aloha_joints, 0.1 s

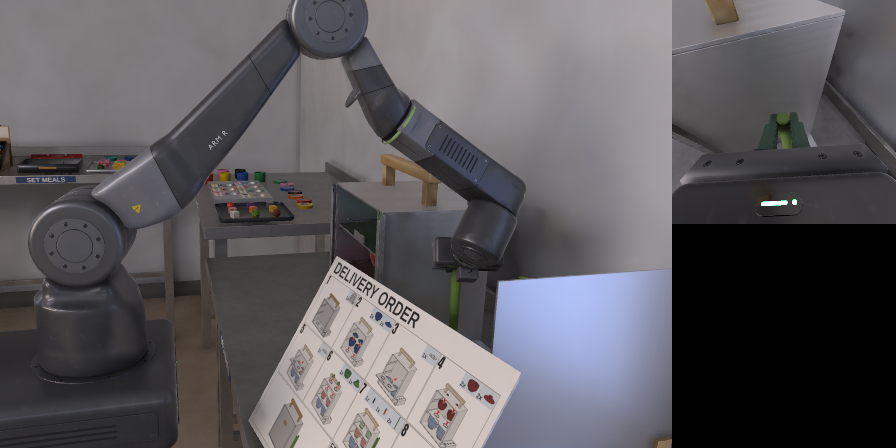R joints 7 54 69 69 65 64, 676 92 974, 28 82 -50, 95 -32 1, 16. Torso joints 508. Base. Camera 169 -844 1306, 27 93 -24, 96 -27 3
[0.122, 0.951, 1.208, 1.211, 1.133, 1.110, 0.15, 0.508, 0.000, 0.000, 0.000]

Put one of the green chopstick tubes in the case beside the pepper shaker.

[0.123, 0.957, 1.207, 1.213, 1.132, 1.103, 0.01, 0.508, 0.000, 0.000, 0.000]
